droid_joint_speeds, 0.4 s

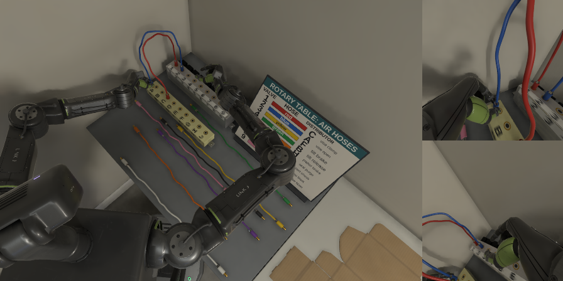R joints 91 49 -107 81 47 -7 121, 685 -196 193, 36 81 -45, 91 -40 0, 13, tips 15 27 124, 15 66 125, 6 44 74, -10 40 66, -22 39 59. L joints 86 16 -109 71 34 -49 142, 696 28 88, 43 -51 -75, -77 -64 -1, 2, tips 15 -35 124, 16 -58 126, 7 -45 63, -10 -43 56, -22 -42 50. Torso joints 456. Base. Camera 12 -278 1034, 42 2 -91, 8 -100 1

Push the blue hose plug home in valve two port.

[-0.01, 0.00, 0.01, 0.00, -0.01, -0.01, 0.00, 0.86, 0.000, 0.000, 0.000, 0.000, 0.000, 0.000, 0.000, 0.000, 0.000, 0.000, 0.000, 0.000, 0.000, 0.000, 0.000, -0.04, -0.14, 0.02, -0.21, 0.04, 0.05, -0.06, 1.00, 0.000, 0.000, 0.000, 0.000, 0.000, 0.000, 0.000, 0.000, 0.000, 0.000, 0.000, 0.000, 0.000, 0.000, 0.000, 0.002, 0.000, 0.000, 0.000]
